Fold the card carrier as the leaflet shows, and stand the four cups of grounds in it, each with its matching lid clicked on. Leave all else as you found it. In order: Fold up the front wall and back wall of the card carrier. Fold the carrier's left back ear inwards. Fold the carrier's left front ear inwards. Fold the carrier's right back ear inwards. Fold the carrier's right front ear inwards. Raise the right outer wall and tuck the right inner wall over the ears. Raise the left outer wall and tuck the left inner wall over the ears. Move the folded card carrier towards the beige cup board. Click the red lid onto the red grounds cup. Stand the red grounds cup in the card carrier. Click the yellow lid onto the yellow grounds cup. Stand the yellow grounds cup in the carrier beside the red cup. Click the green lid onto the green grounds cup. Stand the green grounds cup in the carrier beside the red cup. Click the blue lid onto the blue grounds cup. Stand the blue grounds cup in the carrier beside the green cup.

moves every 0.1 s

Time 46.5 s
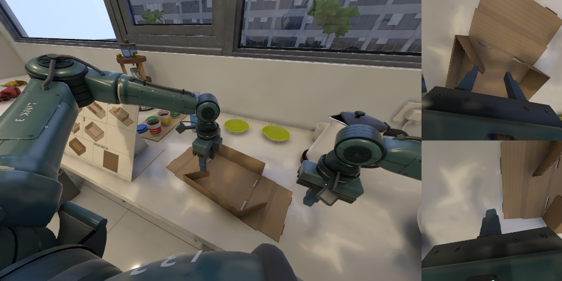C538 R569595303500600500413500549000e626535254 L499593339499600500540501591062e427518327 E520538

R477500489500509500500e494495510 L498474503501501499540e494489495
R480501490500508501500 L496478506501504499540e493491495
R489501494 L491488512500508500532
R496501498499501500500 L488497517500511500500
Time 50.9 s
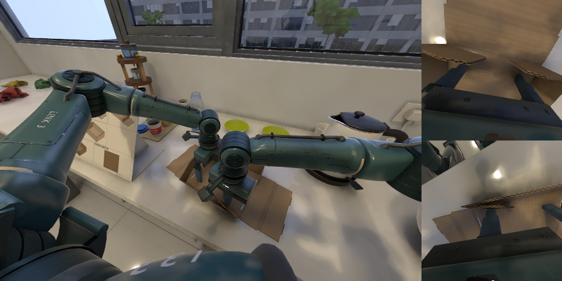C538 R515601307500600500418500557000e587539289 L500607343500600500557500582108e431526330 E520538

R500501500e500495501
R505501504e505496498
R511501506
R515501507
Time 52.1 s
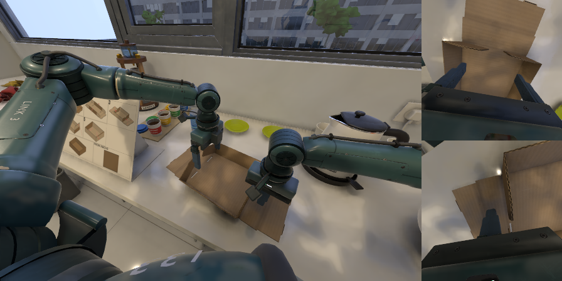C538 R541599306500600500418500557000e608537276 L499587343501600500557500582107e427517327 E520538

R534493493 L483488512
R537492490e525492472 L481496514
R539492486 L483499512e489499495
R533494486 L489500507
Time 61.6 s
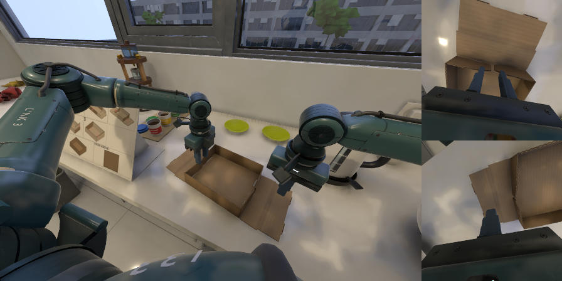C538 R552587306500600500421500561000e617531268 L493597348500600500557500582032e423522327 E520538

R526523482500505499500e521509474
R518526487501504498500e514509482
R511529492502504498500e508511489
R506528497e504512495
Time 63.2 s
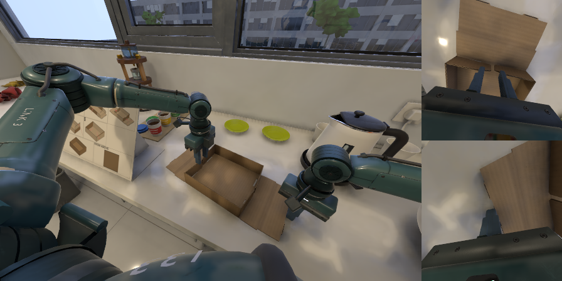C538 R560606299493599492426500568000e623541259 L493597348500600500557500582032e423522327 E520538

R498497503488500512500
R498498502488500512500
R498498502489499511500
R498498503493493507500
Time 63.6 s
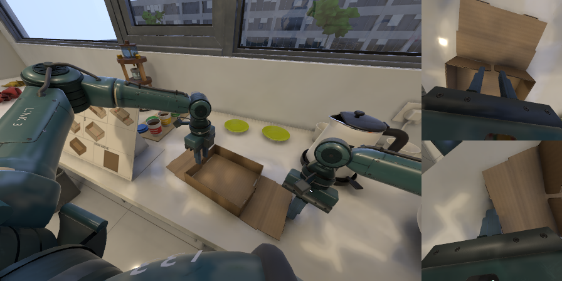C538 R560605299477594473426501567000e623544260 L493597348500600500557500582032e423522327 E520538

R498497504497487503500
R498494504499487501500
R497492504501491500500
R497491504502495499500
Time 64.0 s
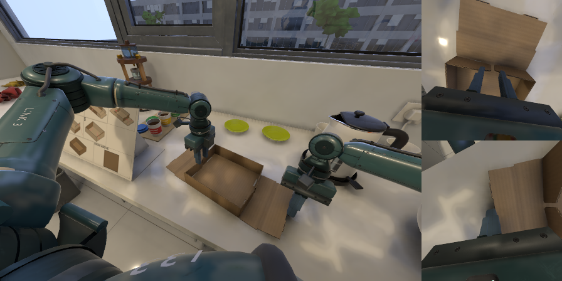C538 R560603300480592468416501554000e621544263 L493597348500600500557500582032e423522327 E520538

R497490504503498499500e500490501
R497493503
R498497503501500500500
hold
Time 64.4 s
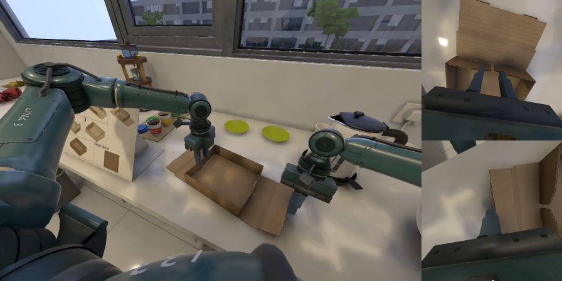C538 R559601301482594470415501552000e620541264 L493597348500600500557500582032e423522327 E520538

hold
R496493504504500498500
R494486506508500496500
R491482508511500494500
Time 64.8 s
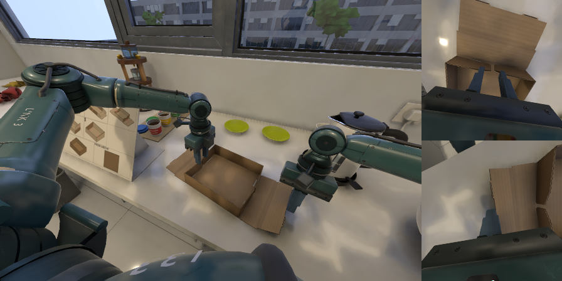C538 R559599301485595474415501552000e620539264 L493597348500600500557501582033e423522327 E520538

R489482509513500493500
R487483511513501493500
R486483512512502493500
R485484512510503494500
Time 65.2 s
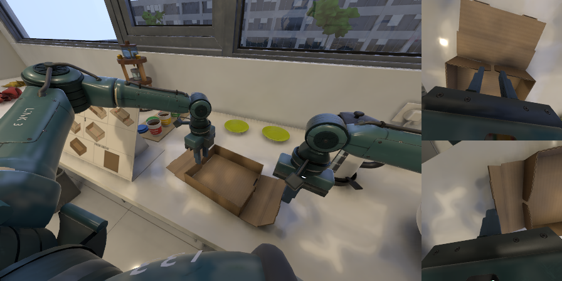C538 R554591305495600492416500554000e617533267 L493597348499600500557501582033e423522327 E520538

R484485512506503497500
R483487513503502499500
R482488513
R483489512
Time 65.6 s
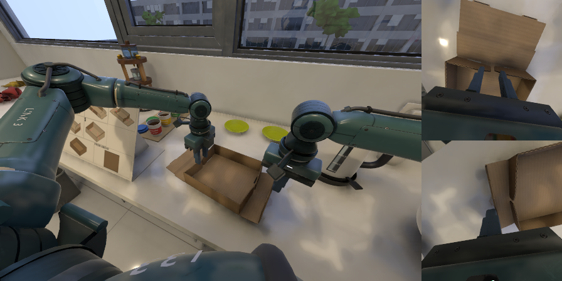C538 R547584310501600500418500557000e612529273 L493597348499600500557501582033e423522327 E520538

R485491511
R490495508
hold
hold
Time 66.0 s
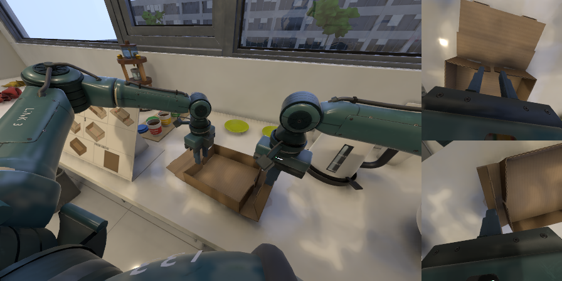C538 R543582312501600500418500557000e608528276 L493597348499600500557501582034e423522327 E520538

hold
hold
R506505498e505499495
R512511494
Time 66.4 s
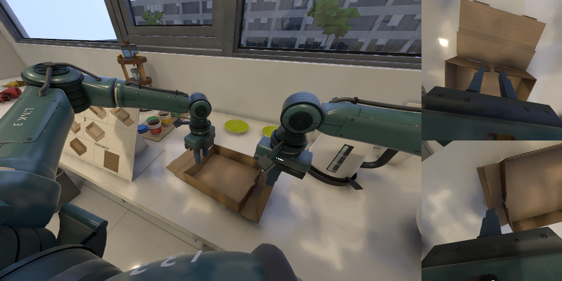C538 R544583312500600500418500557000e609528275 L493597348500600500557500582032e423522327 E520538

R516516492
R517519492
R517521491
R516520490
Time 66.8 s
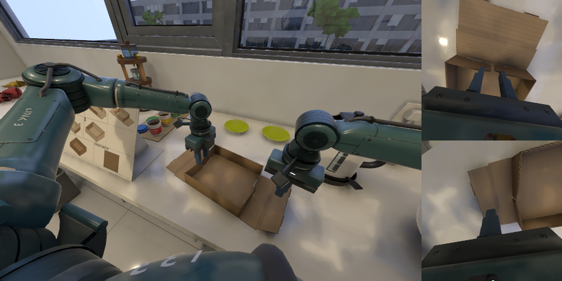C538 R551590308500600501418500557000e615532269 L494597347500600500557500582032e423522327 E520538

R517521489
R517520490
R515518492
R512516493
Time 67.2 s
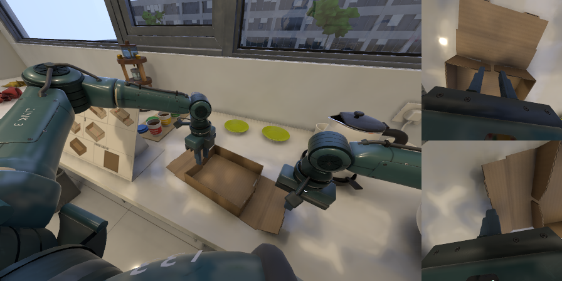C538 R558599303500600501418500557000e621536263 L494597347500600499557500582032e423522327 E520538

R506509496
R502503500
hold
hold
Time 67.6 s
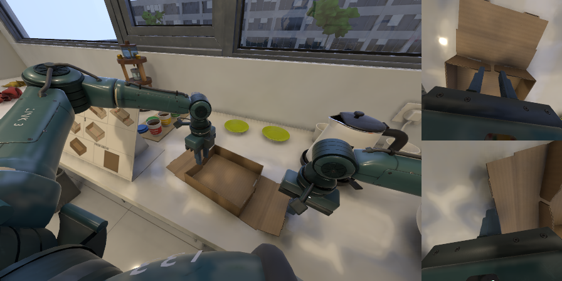C538 R560601301500600501418500557000e622537261 L494597347500600499557500582032e423522327 E520538

hold
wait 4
R497492505
R492485509
R480491517e483492522
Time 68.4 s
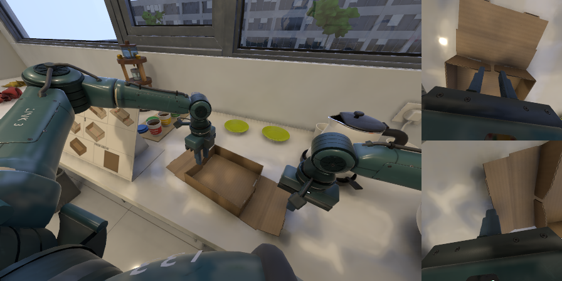C538 R558597303500600501418500557000e621536263 L494597347500600500557500582032e423522327 E520538

R468502524e474496532
R464509526
R468512523
R476511517
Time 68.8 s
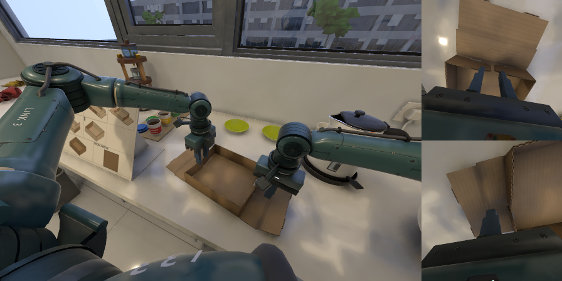C538 R544599313500600500418500557000e609535276 L494596347500600499557500582032e423522327 E520538

R482508513
R487505511
R490502508
R500499501500499501500
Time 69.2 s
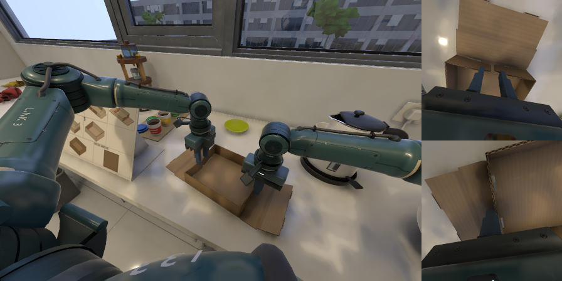C538 R538601317501600500418501557000e603537281 L493596348500600500557500582032e423522328 E520538

R512496493
R526493484
R533491479
R536491477e531492468
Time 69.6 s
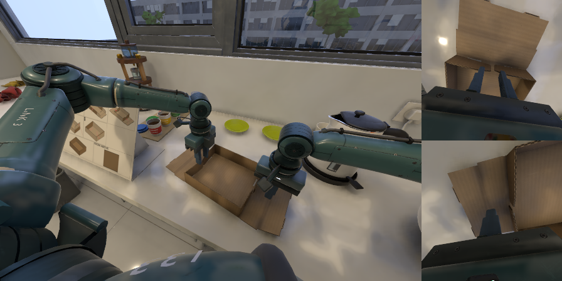C538 R548598310500600500417500556000e613536273 L494596347500600499557500582032e423522327 E520538

R534494478e527492468
R527502482
R521511487
R511518494
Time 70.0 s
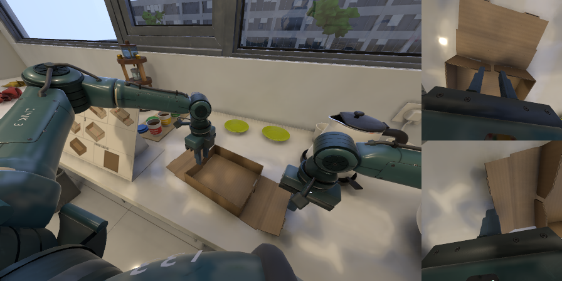C538 R560599302499600500417499556000e623535260 L494597347500600499557500582032e423522327 E520538

R503520500
R500514502
hold
hold
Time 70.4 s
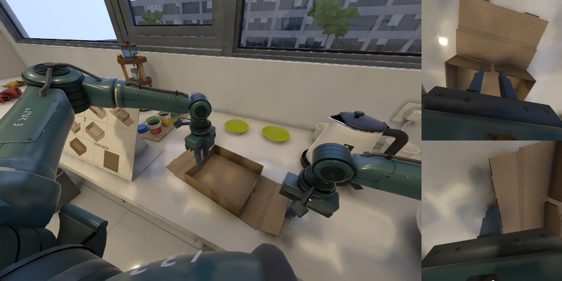C538 R561604301500600500417500556000e623538260 L494597347500600499557500582032e423522327 E520538

hold
R495497504
R490492508
R488487509
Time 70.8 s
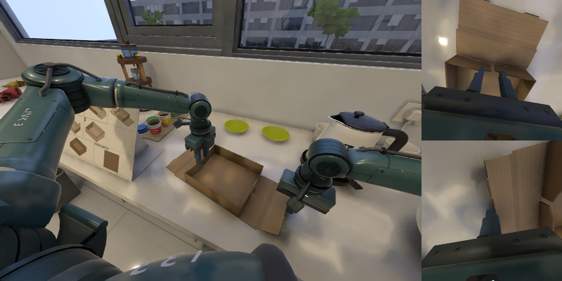C538 R559602302500600500417500556000e621537262 L494597347500600499557500582032e423522327 E520538

R487483510
R484483512
R482484513
R481484514500500500500
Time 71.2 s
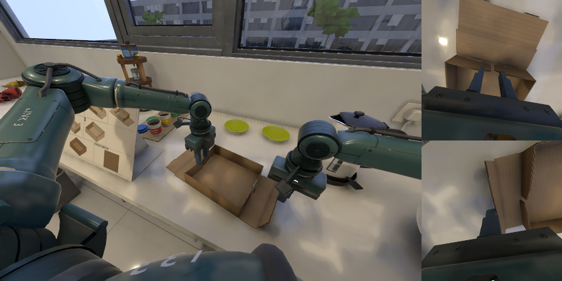C538 R552593308500600500417500556000e617534268 L494597347500600500557500582032e423522327 E520538

R480485514
R480486514e483489516
R480486515
R480489514
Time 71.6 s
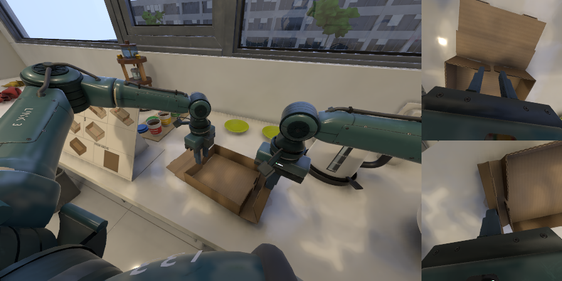C538 R544587313501600500417501556000e609530275 L493596348500600500557500582033e423522327 E520538

R483492513
R490496508
hold
hold
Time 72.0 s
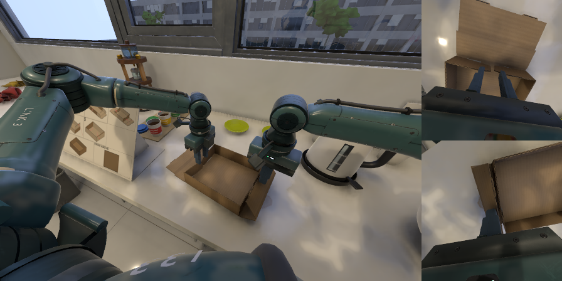C538 R540585315500600500417500556000e605529279 L493597348500600500557500582032e423522327 E520538

hold
hold
R505507499
R510514495
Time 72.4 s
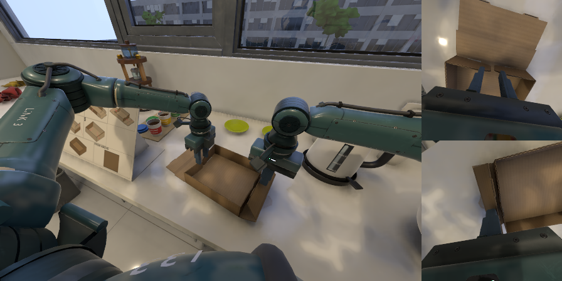C538 R542587314500600500417500556000e606529278 L494597348500600500557500582032e423522327 E520538

R513519493
R513521493
R512524494
R510525495
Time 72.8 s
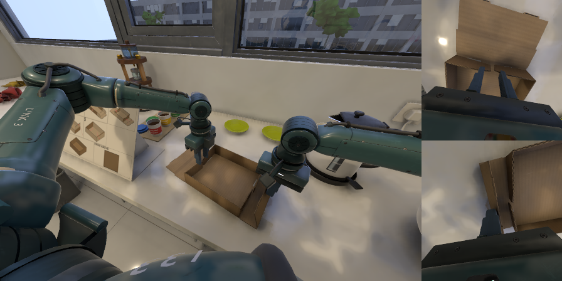C538 R547596311500600500417500556000e611534274 L494597347500600500557500582032e423522327 E520538

R508524496
R507523496
R506522497
R504518499e502504498
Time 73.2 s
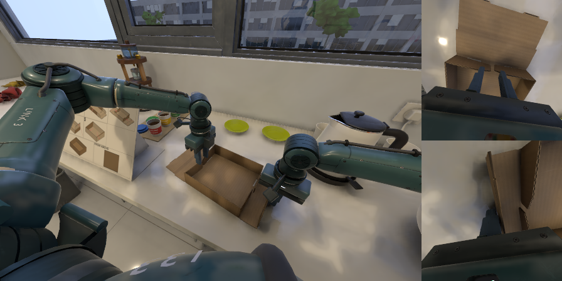C538 R550605309500600500417500556000e614539271 L494597347500600500557500582032e423522327 E520538

R501510501e500500500
hold
R497496503
R495490504
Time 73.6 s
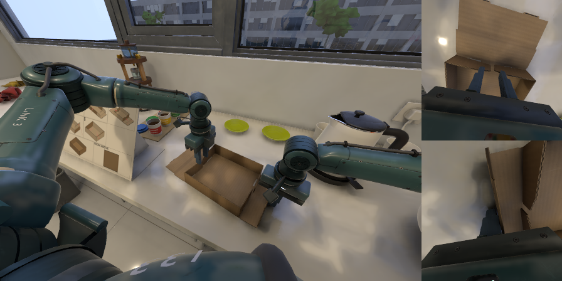C538 R550604309500600500417500556000e614538271 L494596348500600500557500582033e423522327 E520538

R493487506
R491484507
R489482509
R486483510
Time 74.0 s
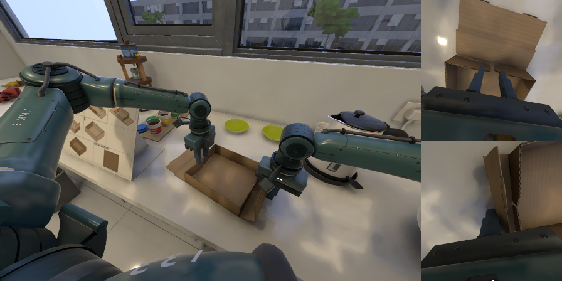C538 R546598311500600500417500556000e611535274 L493596348500600500557500583032e423522327 E520538

R483487513
R481491514
R482495513
R486498510
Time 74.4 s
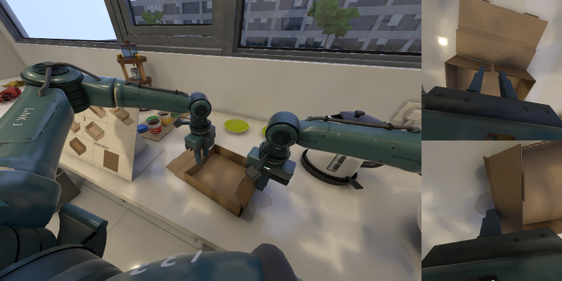C538 R540594316501600500417500556000e605533279 L494596347500600500557500583032e423522327 E520538

R491500506
hold
hold
R515501490501500503540
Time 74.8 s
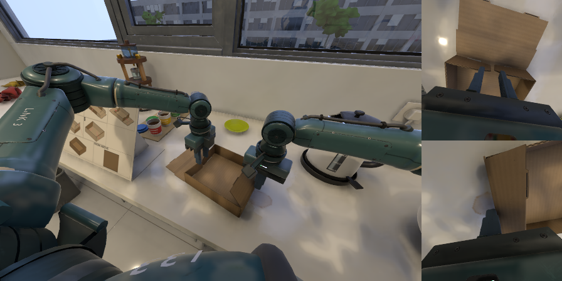C538 R539594316500600501417500556000e603533280 L494596347500600500557500582032e423522327 E520538

R530501480503500505540
R526500484504500506540e535501467
R513498492505500507540
R507495496507500510500
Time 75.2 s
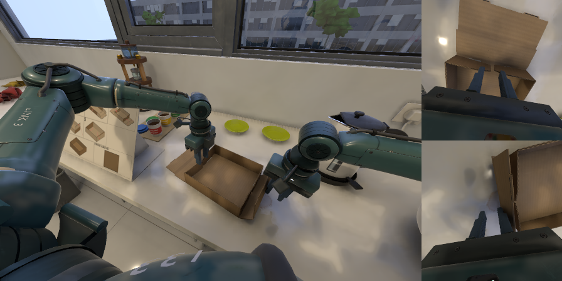C538 R549594310489599508418487556030e617535268 L494597347500600500557500582032e423522327 E520538

R505493498509499514500
R499494503510499515500
R491496508509500515500
R484501512509500514500
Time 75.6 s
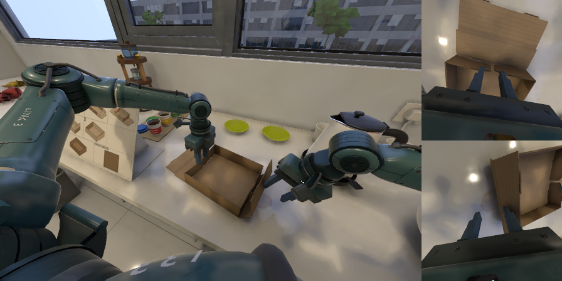C538 R547591311467592522424461552048e625540256 L494597347500600500557500582032e423522327 E520538

R480506515508500512500
R480509515505500507500
R481510514502500503500
R482506513e489500518
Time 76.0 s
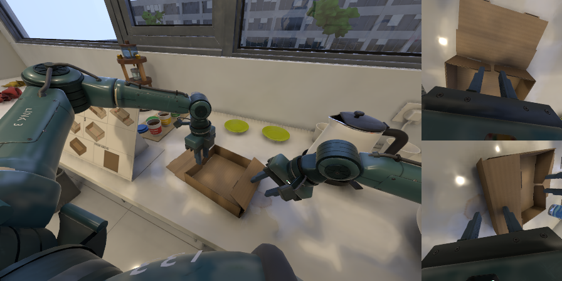C538 R539594316459587529428450548048e624545258 L494597347500600500557500583032e423522327 E520538

R483502512
R485498511
R488498509
R493499506
